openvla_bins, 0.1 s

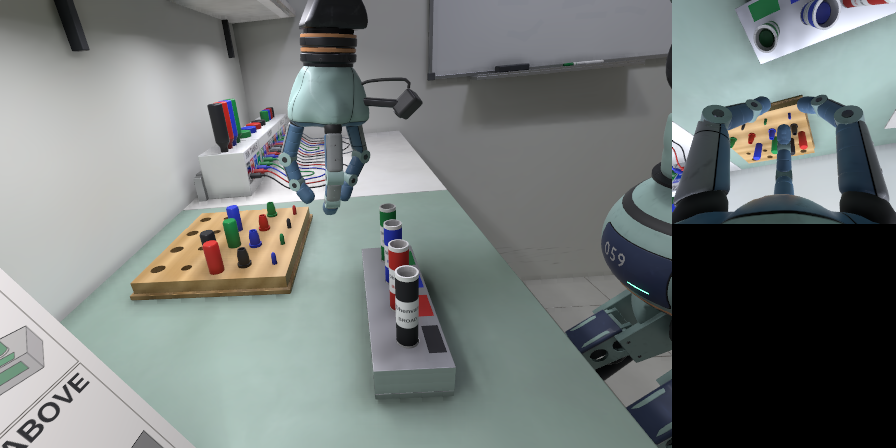R -11 -36 443, -2 90 44, -77 27 -58, 36, tips 0 -26 147, 22 13 146, -22 13 147. Base. Camera 277, -9 -91 -41

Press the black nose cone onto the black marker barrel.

119 130 131 129 142 132 64 128 128 128 128 128 128 128 128 128 128 128 128
